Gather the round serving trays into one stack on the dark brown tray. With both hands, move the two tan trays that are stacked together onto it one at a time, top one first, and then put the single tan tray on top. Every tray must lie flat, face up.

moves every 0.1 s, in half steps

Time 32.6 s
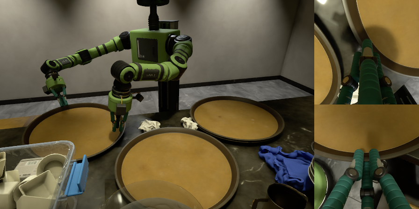C527 R381607463545563437449460424010e378574565 L456607409479598505407479530016e515564457

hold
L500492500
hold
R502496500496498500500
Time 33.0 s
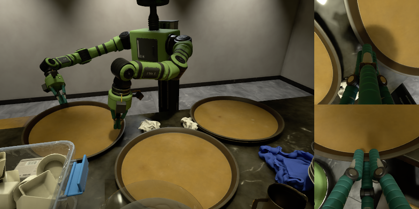C527 R381604463545563437449460424010e378573566 L456605409479598504407478530002e515563456

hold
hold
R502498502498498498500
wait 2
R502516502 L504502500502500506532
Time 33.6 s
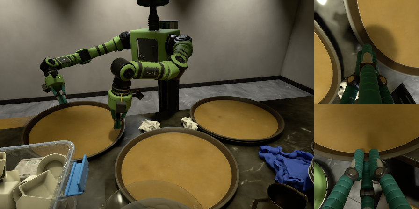C527 R381604463545562436449459424010e378573566 L456605409479598504407478530002e515563456

R502534502500498498500 L506504500504500510500
R502552500 L508508498508500514500
R504554498502498498500 L508510498508500516500
R502546500 L508512498508500516500
